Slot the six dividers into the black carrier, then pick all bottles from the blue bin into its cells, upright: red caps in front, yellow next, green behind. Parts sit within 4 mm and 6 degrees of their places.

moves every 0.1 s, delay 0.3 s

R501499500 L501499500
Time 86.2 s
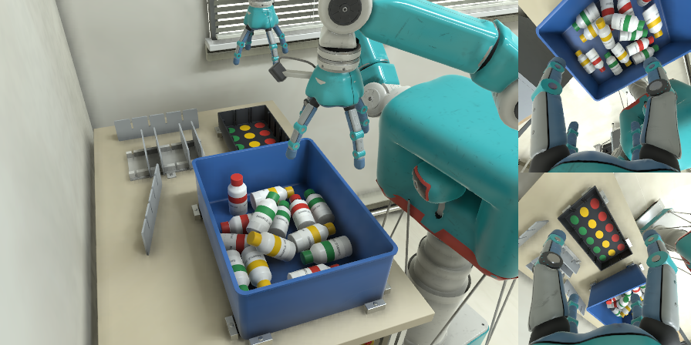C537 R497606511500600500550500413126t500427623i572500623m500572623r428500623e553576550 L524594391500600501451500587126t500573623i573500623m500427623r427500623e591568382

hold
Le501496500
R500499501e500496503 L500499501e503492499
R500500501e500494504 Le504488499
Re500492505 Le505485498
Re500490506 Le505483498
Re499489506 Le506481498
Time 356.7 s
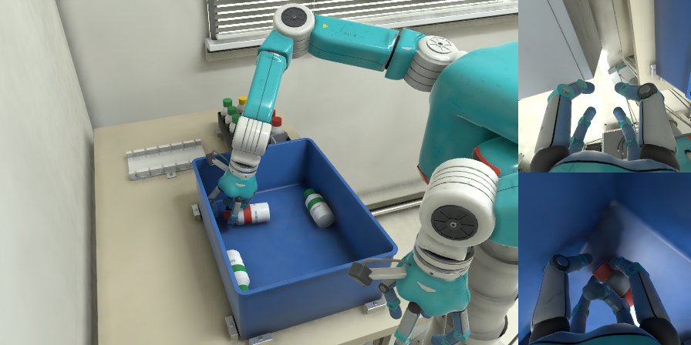C537 R478668427474597496596526513001t500469623i519500627m500483579r482500626e515583489 L547626328501600500428501570043t500528623i528500623m500472623r472500623e611558299

R501498501
R504490501
R506480501500500498500
R507473501501500496500
R508470501501500494500
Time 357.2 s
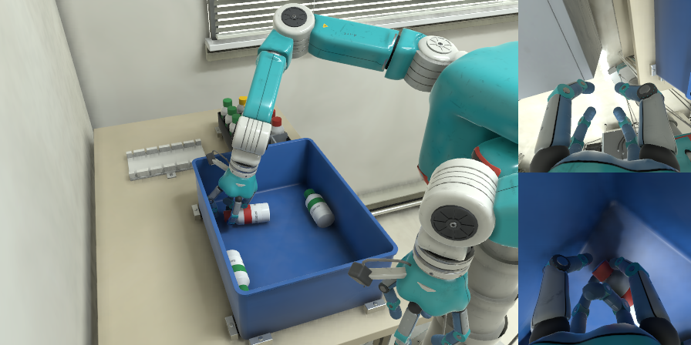C537 R478668427475597497596526513001t500469623i518500626m500483579r482500627e515583489 L547626328501600500428501570043t500528623i528500623m500472623r472500623e611558299

R508472502501500491500
R508474501502500489500
R509479501502500489500
R510483501501500491500
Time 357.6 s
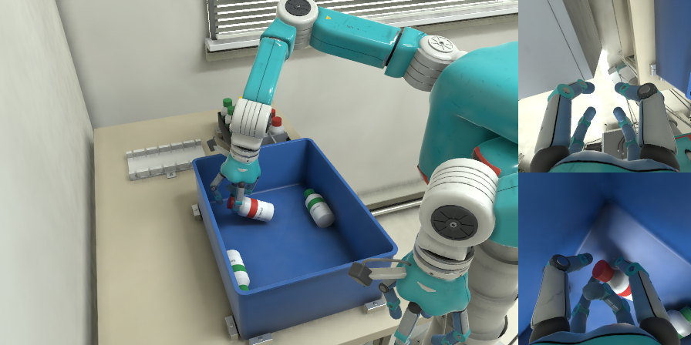C537 R481657428482598497597519513001t500469623i518500626m500483579r482500627e517579491 L547626328501600500428501570043t500528623i528500623m500472623r472500623e611558299

R509485502501500493500
R507486502501500495500
R504490501
R502495500500500499500
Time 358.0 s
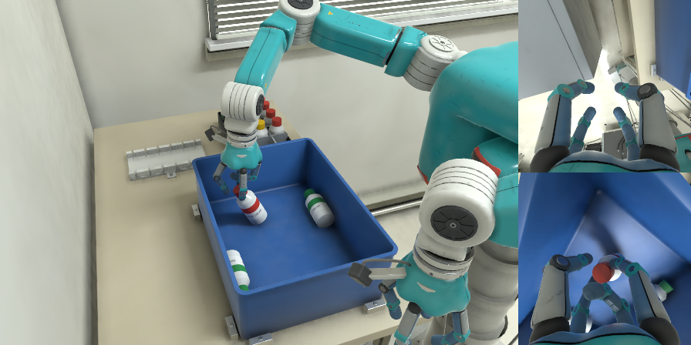C537 R485649428496600499599504513001t500469623i518500626m500483579r482500627e517576491 L547626328501600500428501570043t500528623i528500623m500472623r472500623e611558299

hold
hold
R501495501
R501491501
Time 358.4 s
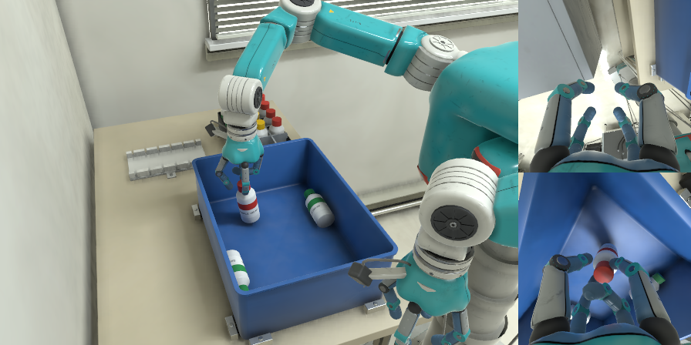C537 R486646428500600500599500513001t500469623i518500626m500483579r482500627e518575492 L547626328501600500428501570043t500528623i528500623m500472623r472500623e611558299

R501483501
R501475501500499500500
R500464500500496500500e505485501
R501456501500494500500e506483501
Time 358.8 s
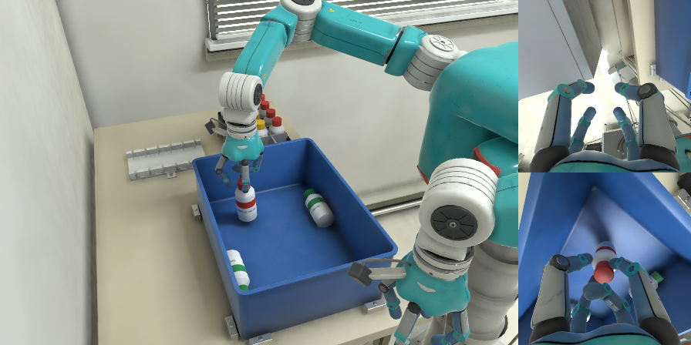C537 R487644428500600500599500513001t500469623i518500626m500483579r482500627e518574492 L547626328501600500428501570043t500528623i528500623m500472623r472500623e611558299

R503452506500490500500e508483506
R506453513500486500500
R510460524500482500500
R513469534501480500500
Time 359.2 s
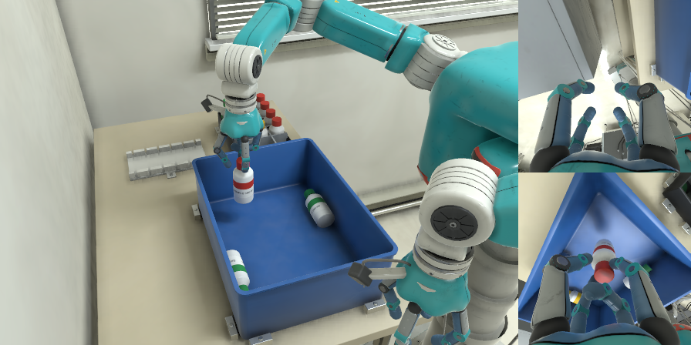C537 R487629429500600500598500520001t500469623i518500626m500483579r482500627e520569493 L547626328501600501428501570043t500528623i528500623m500472623r472500623e611558299

R517480543501480500500
R520489550500480500500
R521496555500480500500
R522499556500481500500
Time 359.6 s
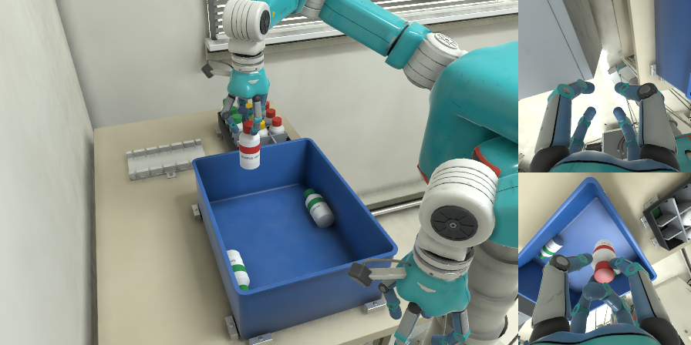C537 R491614440500600500589500545001t500469623i518500626m500483579r482500627e525564501 L547626328501600501428501570043t500528623i528500623m500472623r472500623e611558299

R522500556500481500500
R522501555500481500500
R520503552501482500500
R519505548501484500500
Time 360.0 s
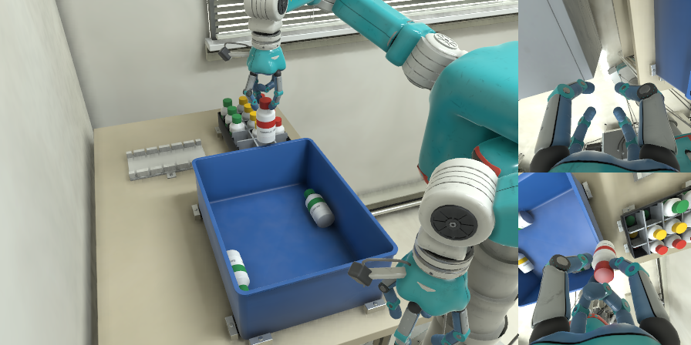C537 R500613464500600500572500569001t500469623i518500626m500483579r482500627e539567521 L547626328501600501428501570043t500528623i528500623m500472623r472500623e611558299

R515507538500487500500e532513520
R511510529500490500500e525511514
R507510518500493500500e516507508
R504509510501497499500
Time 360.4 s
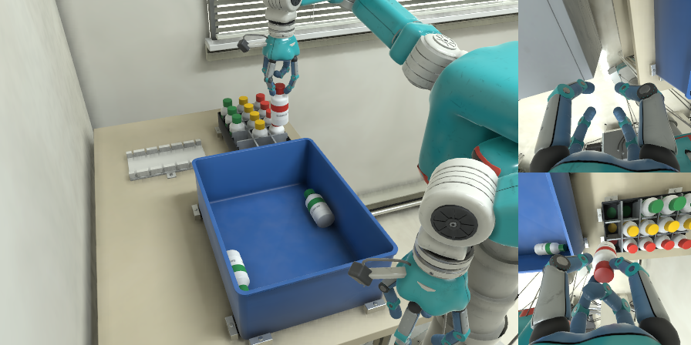C537 R509615485500600500553500585001t500469623i518500626m500483579r482500627e557571535 L547625328501600501428501570043t500528623i528500623m500472623r472500623e611558299

R502505504
R501503501
hold
hold
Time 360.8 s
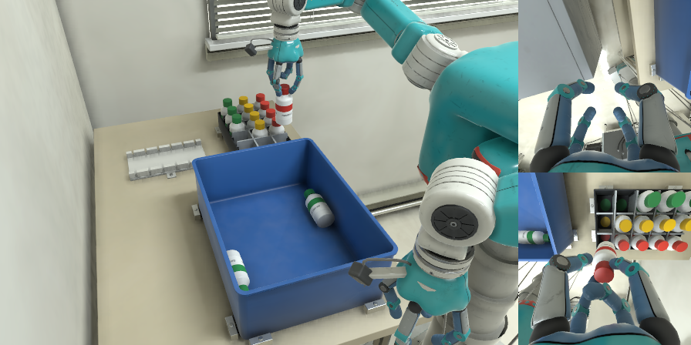C537 R511619492500600500545500589001t500469623i518500626m500483579r482500627e565574540 L547625328501600500428501570043t500528623i528500623m500472623r472500623e611558299

hold
R501505500
R501512499
R501515499
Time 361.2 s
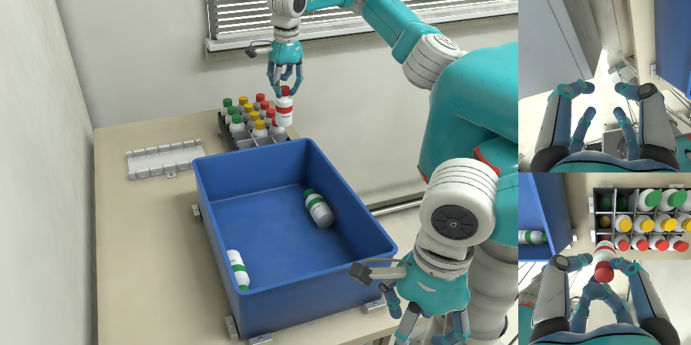C537 R511620492500600500545500589001t500469623i518500626m500483579r482500627e565574540 L547625328501600500428501570043t500528623i528500623m500472623r472500623e611558299

R500515499
R500513500
R501512500
R501511500
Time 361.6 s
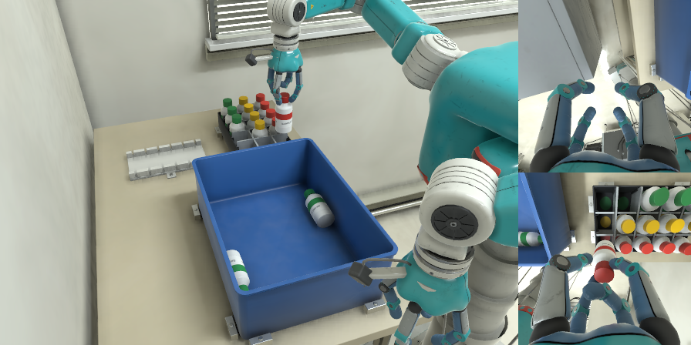C537 R511626492500600500545499589001t500469623i518500626m500483579r482500627e565574540 L547625328501600500428501570043t500528623i528500623m500472623r472500623e611558299

R501510500
R501509500
R501507500
R500503501
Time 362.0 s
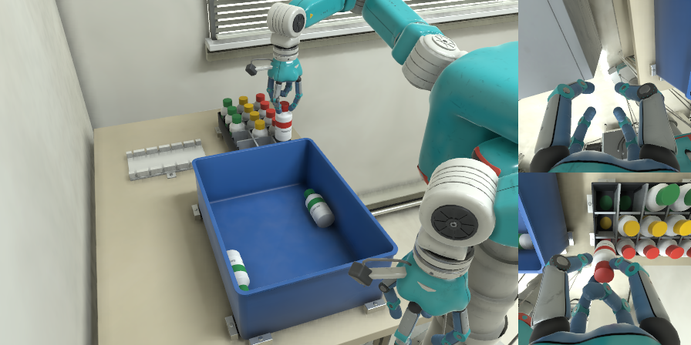C537 R511632491500600500545499589001t500469623i518500626m500483579r482500627e565574540 L547625328501600500428501570043t500528623i528500623m500472623r472500623e611558299

hold
hold
hold
R501509501499499501500
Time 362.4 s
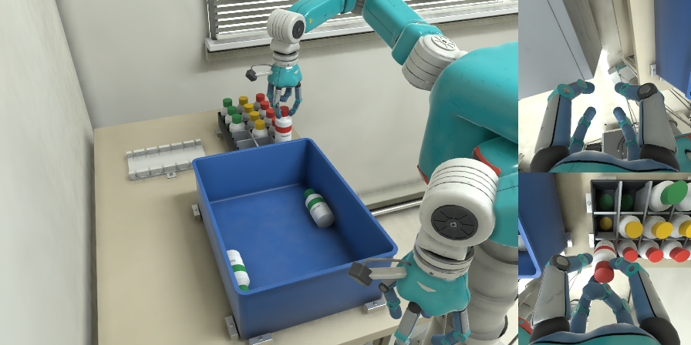C537 R511635492500600500545499589001t500469623i518500626m500483579r482500627e565574540 L547625328501600500428501570043t500528623i528500623m500472623r472500623e611558299

R502519501498499501500
R502525502497500501500
R501526502
R501523501498500501500
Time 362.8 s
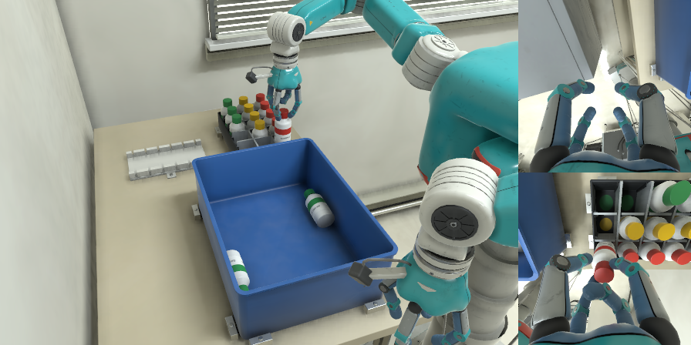C537 R511638492500600500545501590001t500469623i518500626m500483579r482500627e565574540 L547625328501600500428501570043t500528623i528500623m500472623r472500623e611558299

R500518500
R501509500e498503500
hold
R501500501
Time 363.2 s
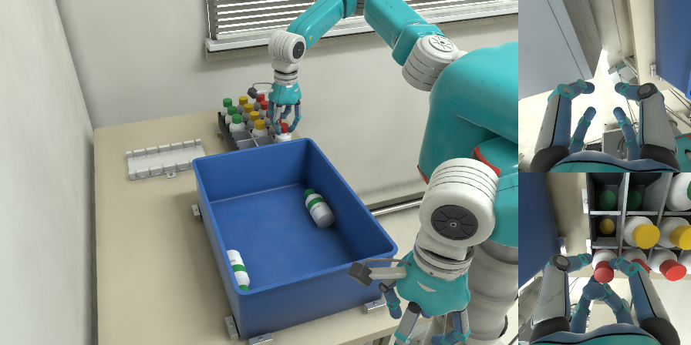C537 R511649492499600496545504589001t500469623i518500626m500483579r482500627e565574540 L547626328501600500428501570043t500528623i528500623m500472623r472500623e611558299

hold
Rt500490500i504500501r496500501
Rt500481501i507500501r493500501
Rt500481501i506500500r494500500
Rt500481499i505500500r495500500
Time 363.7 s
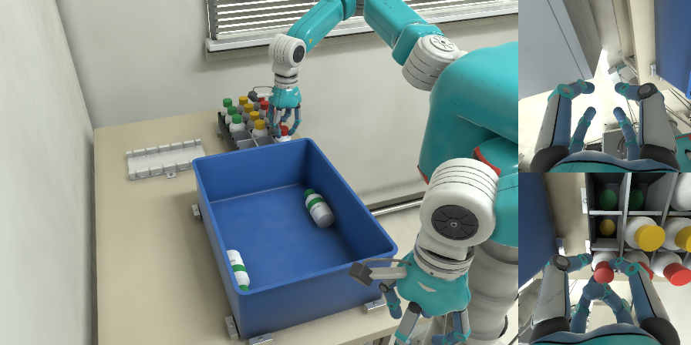C537 R511650492498600496544504589001t500469623i518500626m500483579r482500626e564574540 L547625328501600500428501570043t500528623i528500623m500472623r472500623e611558299

Rt500481497i504500499r496500499
Rt500481496i503500499r497500499
Rt500481495r497500499
Rt500484494i501500499r499500499
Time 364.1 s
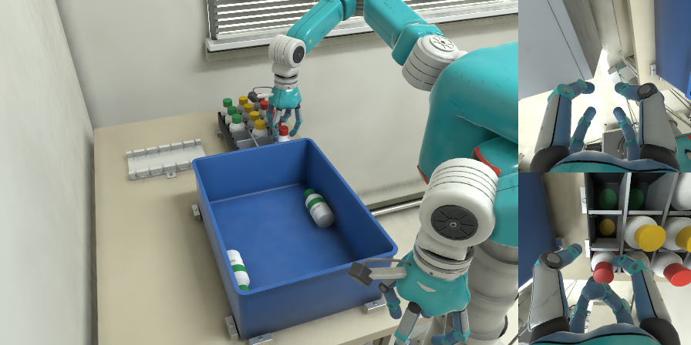C537 R512650492498600496545504589021t500449624i524500627m500483579r476500627e564574540 L547626328501600500428501570043t500528623i528500623m500472623r472500623e611558299

Rt500487495i500500499r500500499
Rt500490496i499500498r501500498
Rt500493497r501500498
Rt500494497i499500498r501500498
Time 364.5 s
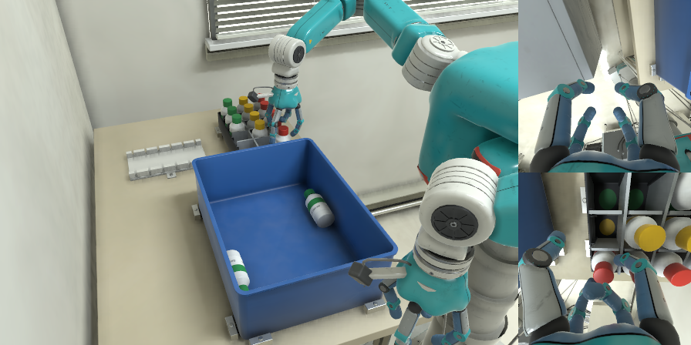C537 R512650492498600496545504589043t500426619i527500626m500483579r473500626e564574540 L547625328501600500428501570043t500528623i528500623m500472623r472500623e611558299

Rt500494497
R500497500
R500487500t500495498
R501473500t500495497
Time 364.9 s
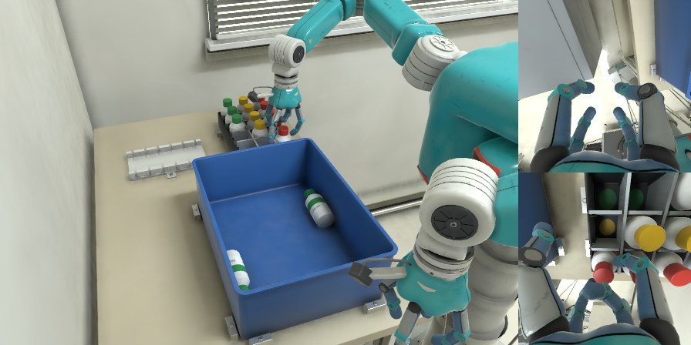C537 R512650492498600496545504589054t500415614i525500623m500483579r475500623e564574540 L547625328501600500428501570043t500528623i528500623m500472623r472500623e611558299

R501457501t500495497
R501447498t500495496
R503448487502500499500t500496497
R505457473503501498500t500496497
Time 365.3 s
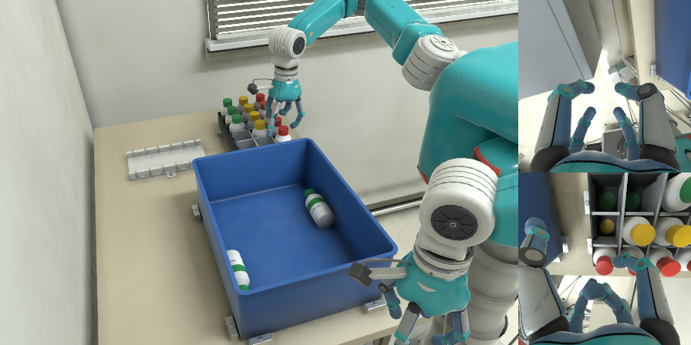C537 R512643492498600496545504589061t500409611i525500623m500483579r475500623e566574540 L547626328501600500428501570043t500528623i528500623m500472623r472500623e611558299

R507475456504501497500t500496497
R509490444505501497500t500496497
R510498440505501497500t500496496
R510500439505501497500t500496496e449487458
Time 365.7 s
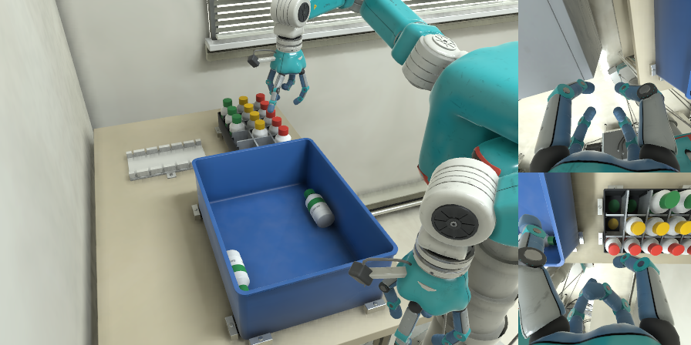C537 R513623484500600499546501589064t500405609i525500623m500483579r475500623e564573539 L547625328501600500428501570043t500528623i528500623m500472623r472500623e611558299

R510500439505501497500t500496496e452485452
R510498439505501497500t500496496
R511499439505501497500
R511499439505501497500t500496496
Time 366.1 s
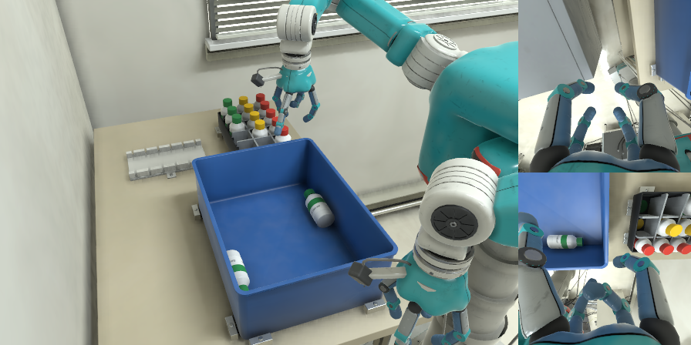C537 R516622458504600507546492588066t500403607i525500623m500483579r475500623e542568525 L547625328501600500428501570043t500528623i528500623m500472623r472500623e611558299

R511499439505501497500t500496496e474491433
R510499439505501498500
R510499440505501498500t500497497
R511499440505501497500
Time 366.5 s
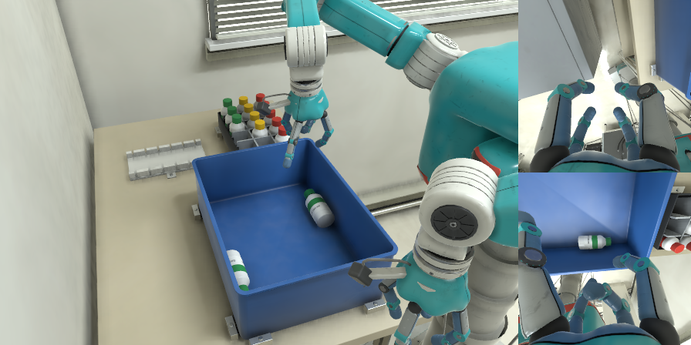C537 R521622431509598515547482586069t500401605i525500623m500483579r475500623e525563499 L547626328501600500428501570043t500528623i528500623m500472623r472500623e611558299

R511500439505501497500
R510505443504501498500t500501500
R507523462502500499500t500501501
R504542483501500499500e498520476
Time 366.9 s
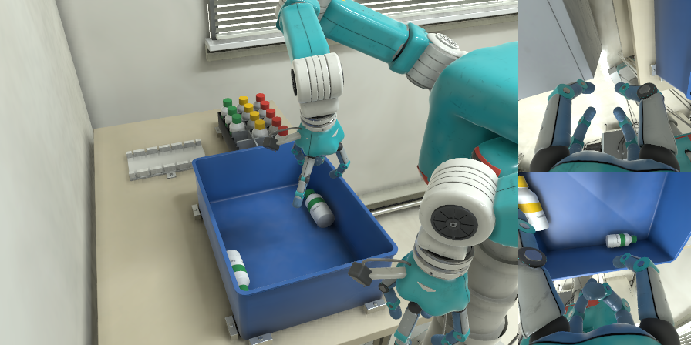C537 R525622405514596523548473584072t500397602i525500623m500483579r475500623e518562468 L547626328501600500428501570043t500528623i528500623m500472623r472500623e611558299

R501546496t500496496
R501538499
R502526500
R501514501t500500501
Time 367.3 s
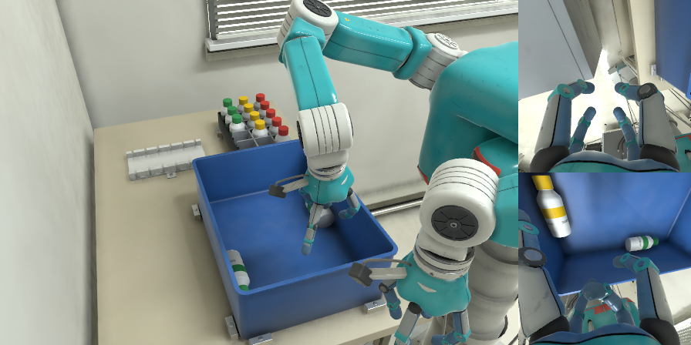C537 R527635391516595527548468582071t500399603i525500623m500483579r475500623e519568448 L547625328501600500428501570043t500528623i528500623m500472623r472500623e611558299

R500506501
hold
Rt500501500
Rt500500499
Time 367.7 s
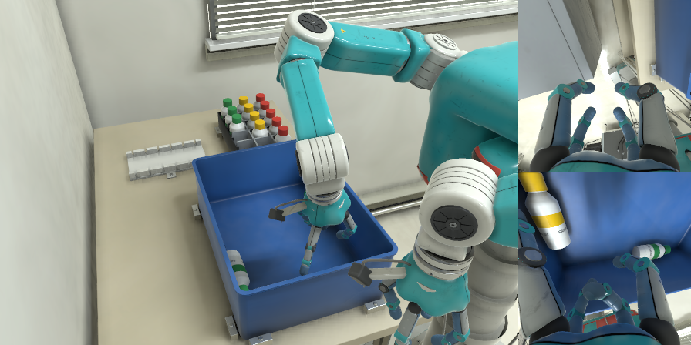C537 R527645391516595527547469582072t500398602i525500623m500483579r475500623e517574446 L547626328501600500428501570043t500528623i528500623m500472623r472500623e611558299

Rt500498498
Rt500496496
hold
Rt500499498
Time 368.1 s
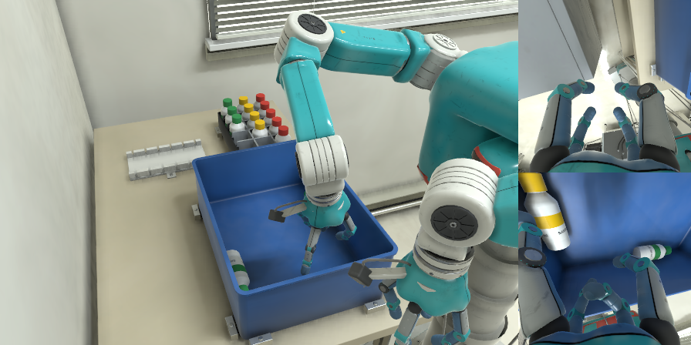C537 R527645391516595527547469582067t500403607i525500623m500483579r475500623e517574446 L547626328501600500428501570043t500528623i528500623m500472623r472500623e611558299

R501499501t500498498
hold
hold
Rt500499499
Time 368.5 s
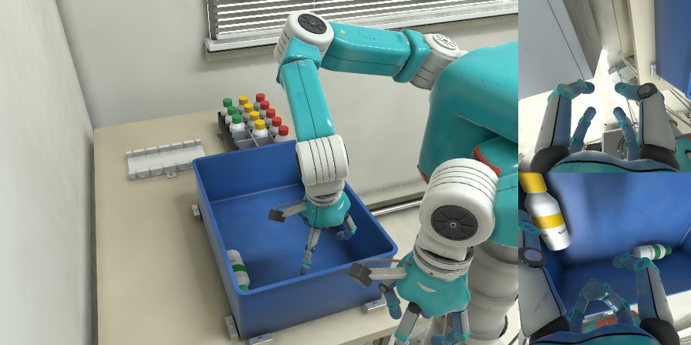C537 R527645391516595527547469582068t500401606i525500623m500483579r475500623e517574446 L547626328501600500428501570043t500528623i528500623m500472623r472500623e611558299

hold
R502500500t500502502
R510507499
R518515498
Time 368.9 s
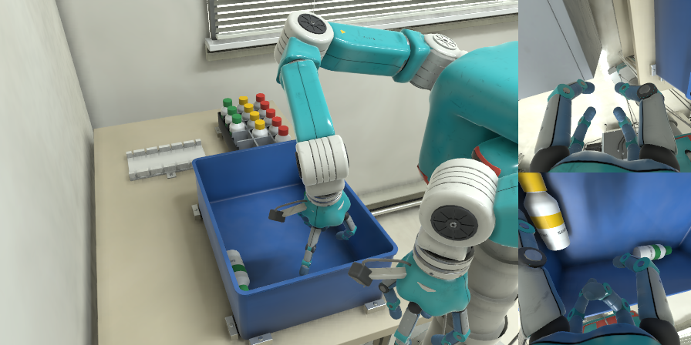C537 R527645391516595527547469582072t500397602i525500623m500483579r475500623e517574446 L547626328501600500428501570043t500528623i528500623m500472623r472500623e611558299

R522522498
R522525498t500499499
R515523500
R506519501
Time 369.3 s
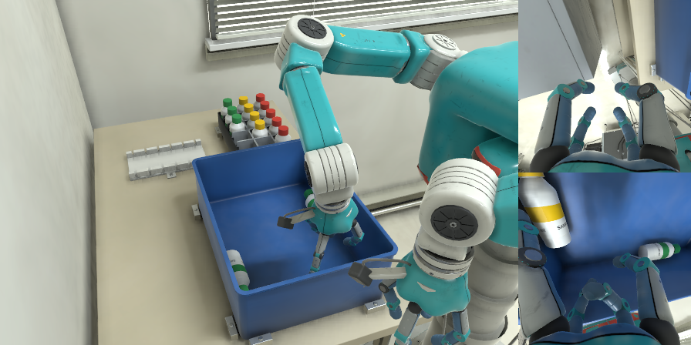C537 R532650390516595527547469582070t500399604i525500623m500483579r475500623e517576445 L547626328501600500428501570043t500528623i528500623m500472623r472500623e611558299

R500511506
R497505511
R495502516
R494501518
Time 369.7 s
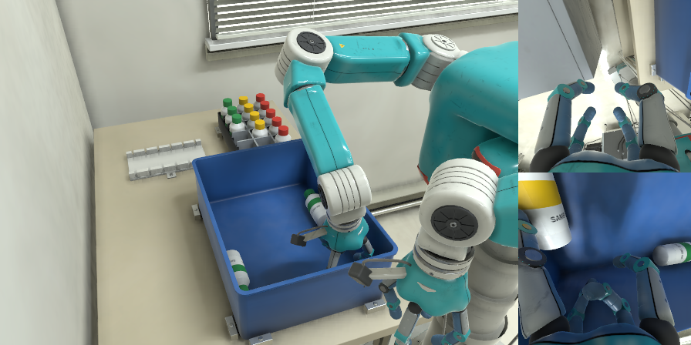C537 R537660390515595527547469583072t500398602i525500623m500483579r475500623e517581442 L547626328501600500428501570043t500528623i528500623m500472623r472500623e611558299

R494501518
R495502518
R495501519
R495499518t500502502
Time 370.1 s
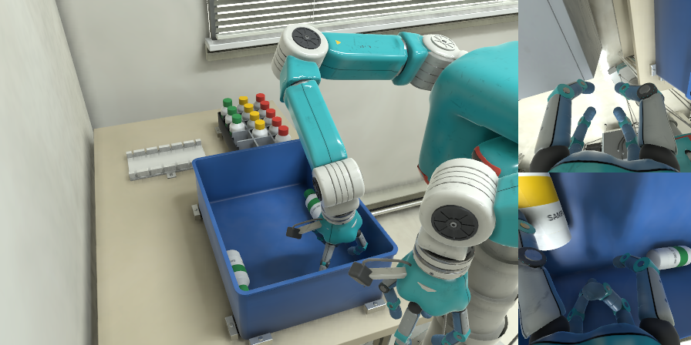C537 R535660396515596525547471583073t500397601i525500623m500483579r475500623e516581447 L547626328501600500428501570043t500528623i528500623m500472623r472500623e611558299

R496488511501497498500
R496478502499492497500
R493481494494482495500
R488491490489473493500e499501506
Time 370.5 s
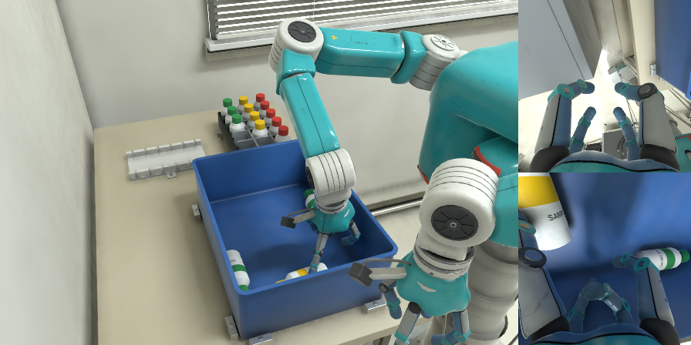C537 R532660402515596525547471583072t500398602i525500623m500483579r475500623e514580454 L547626328501600501428501570043t500528623i528500623m500472623r472500623e611558299

R486497490487468492500
R486498489486467493500t500498498
R487498489486467495500
R488498489486466496500
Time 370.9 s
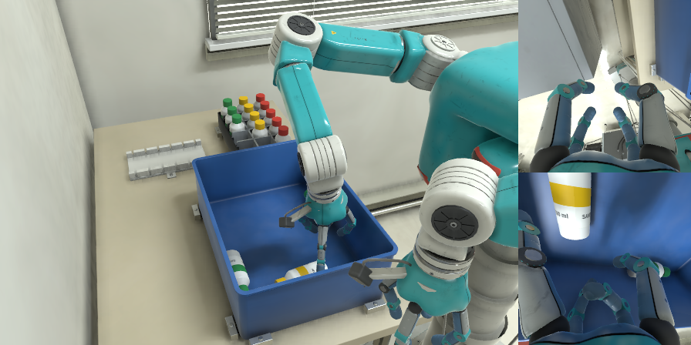C537 R528654399516597519517478596069t500400605i525500623m500483579r475500623e514578457 L547626328501600500428501570043t500528623i528500623m500472623r472500623e611558299

R487499489486466497500
R487499488485467498500
R487498489485467499500
R487498489486466500500
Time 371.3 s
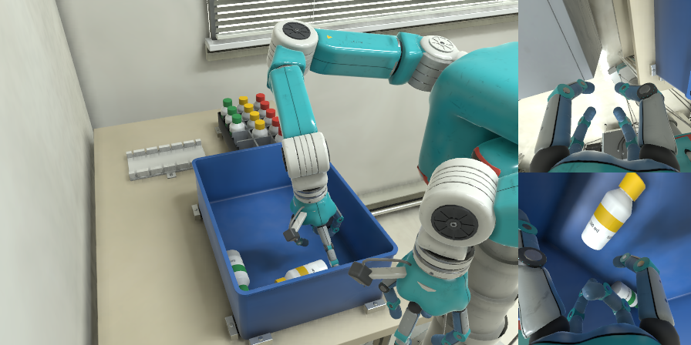C537 R522654394517598507467499594071t500398603i525500623m500483579r475500623e513583460 L547625328501600500428501570043t500528623i528500623m500472623r472500623e611558299

R487499489486466501500
R488499489485466502500e499508502
R487498489485467504500e499508502
R487498488485467505500e499510501
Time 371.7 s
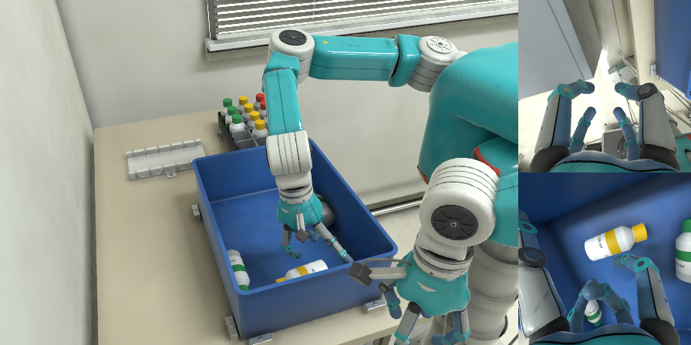C537 R516654389518598495426517565071t500398603i525500623m500483579r475500623e512587463 L547625328501600500428501570043t500528623i528500623m500472623r472500623e611558299

R487499489485467505500e499511501
R487498489485467506500e500509503
R489498490486470507500
R490499491488473507500
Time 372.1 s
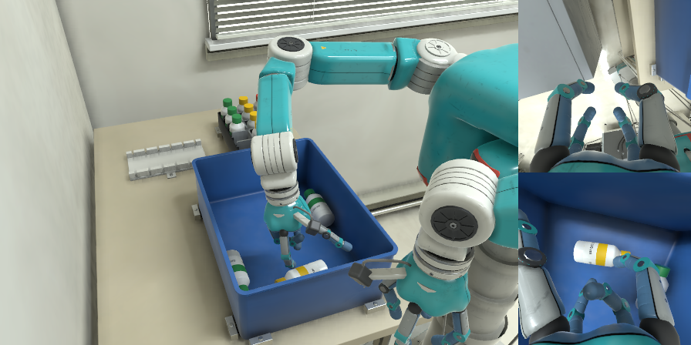C537 R510654383518597483404521517071t500398603i525500623m500483579r475500623e512591464 L547626328501600501428501570043t500528623i528500623m500472623r472500623e611559299

R493500494492481505500
R496499496495489503500
R499498498497495502500
hold
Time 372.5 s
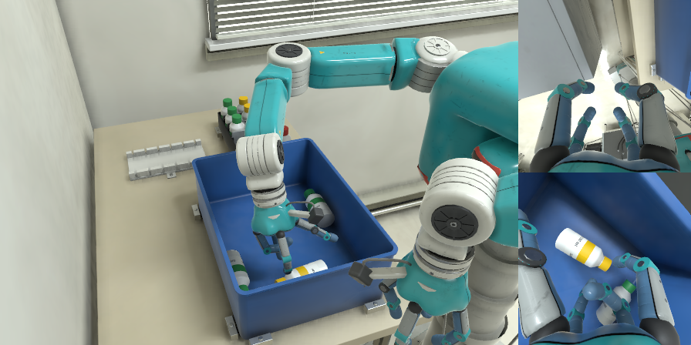C537 R505654379519594473404512473071t500398603i525500623m500483579r475500623e512595464 L547626328501600500428501570043t500528623i528500623m500472623r472500623e611558299

hold
R501499501500500500500
hold
hold
R501502500502498501500t500499499
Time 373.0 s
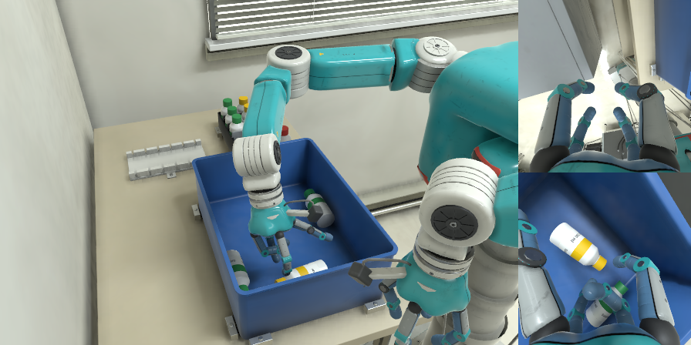C537 R504654378519594471406508466071t500398603i525500623m500483579r475500623e512596464 L547626328501600500428501570043t500528623i528500623m500472623r472500623e611558299

R501507501505497503500
R501511501509495504500
R501514501510494504500
R503518500508496503500
R503521499505497502500
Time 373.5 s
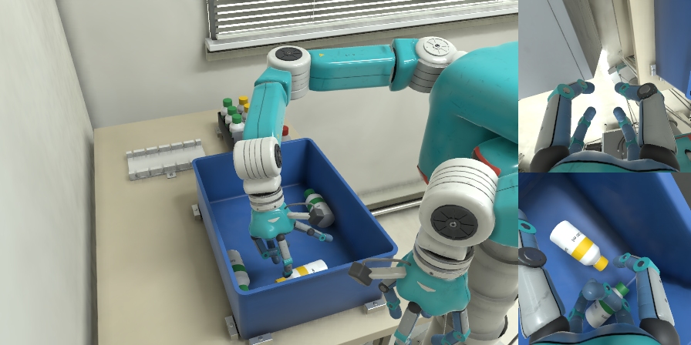C537 R505656378518595474407508464072t500397602i525500623m500483579r475500623e512597462 L547626328501600500428501570043t500528623i528500623m500472623r472500623e611558299

R503518499
R503513499501500500500
R502507500
hold
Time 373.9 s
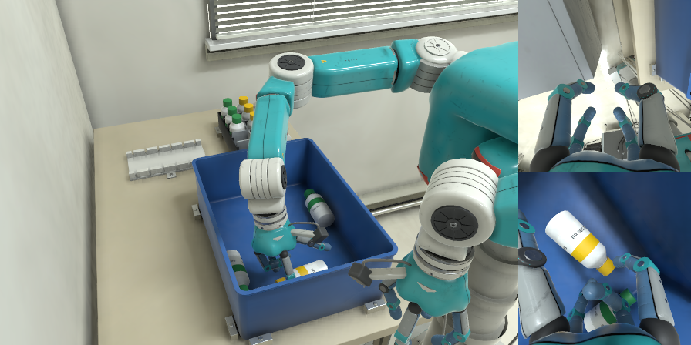C537 R505664379515598487409509459072t500397602i525500623m500483579r475500623e513599455 L547626328501600500428501570043t500528623i528500623m500472623r472500623e611558299

hold
R501498500
Ri495500501r505500501
hold
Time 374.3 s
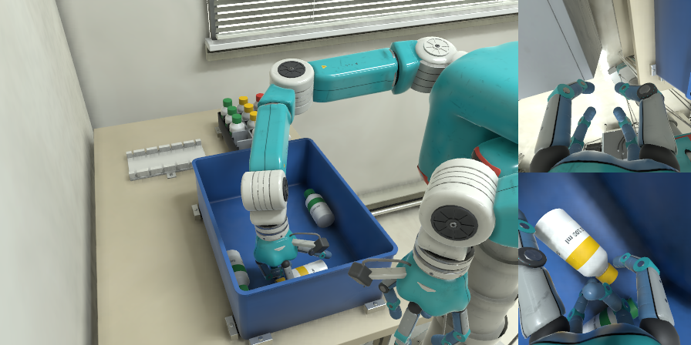C537 R506668378515598488409509459072t500397601i525500623m500483579r475500623e513601454 L547626328501600500428501570043t500528623i528500623m500472623r472500623e611558299

Ri495500501r505500501
Ri495500501r505500501
Ri495500501r505500501
Ri495500500r505500500
Ri495500500r505500500
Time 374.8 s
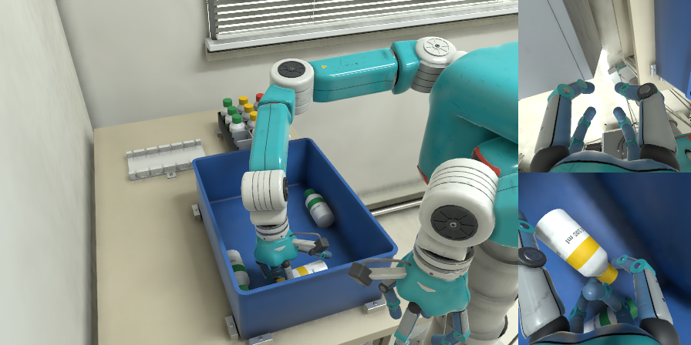C537 R506668378515598488409509459072t500397601i521500624m500483579r479500624e513601454 L547626328501600500428501570043t500528623i528500623m500472623r472500623e611558299

Ri495500500r506500500
hold
Ri493500499r507500499
hold
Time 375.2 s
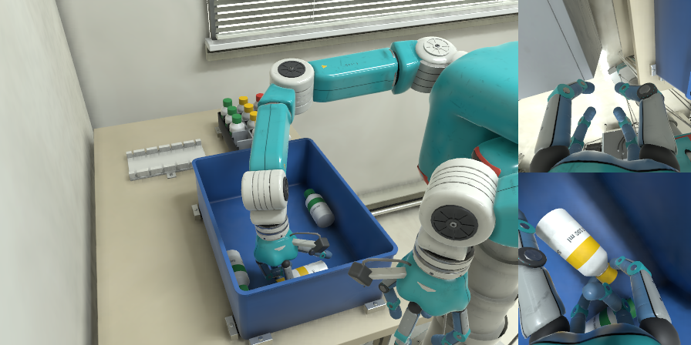C537 R506668378515598488409509459072t500397601i519500626m500483579r481500626e513601454 L547626328501600500428501570043t500528623i528500623m500472623r472500623e611558299

hold
R501491501501498501500
R501481501502497502500
R502474501503498503500
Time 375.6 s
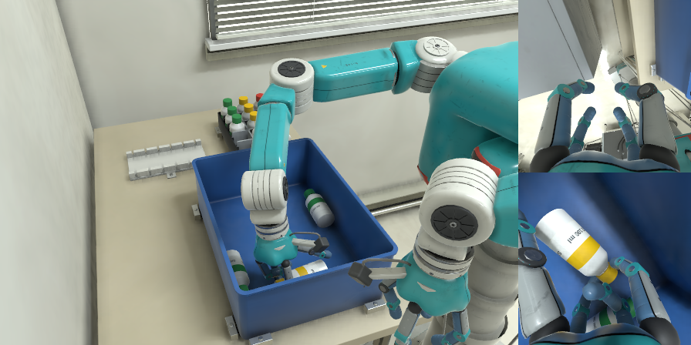C537 R506668378515598488409509459072t500397601i519500627m500483579r482500627e513601454 L547626328501600500428501570043t500528623i528500623m500472623r472500623e611558299

R504472502504499504500
R507472503506500506500
R509474503507503507500
R512479504505504507500
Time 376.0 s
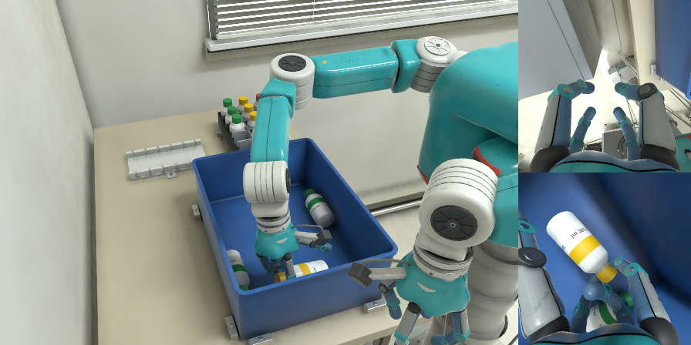C537 R506662379513599491410508457072t500397601i519500627m500483579r481500627e513597454 L547626328501600500428501570043t500528623i528500623m500472623r472500623e611558299

R513483505503504506500
R510484505502503504500
R507485503
R505490501
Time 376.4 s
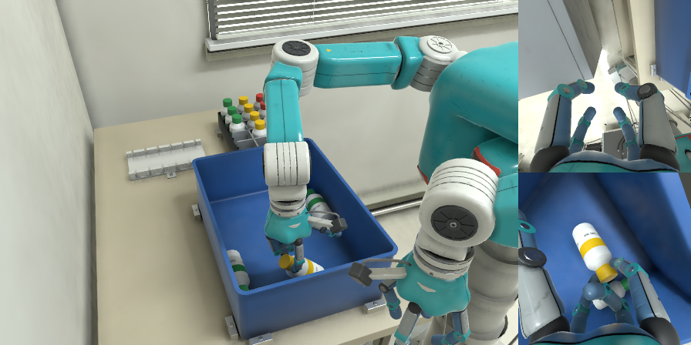C537 R509652380504600498409503460072t500397601i519500627m500483579r482500627e513588452 L547626328501600501428501570043t500528623i528500623m500472623r472500623e611558299

hold
hold
hold
R500495500
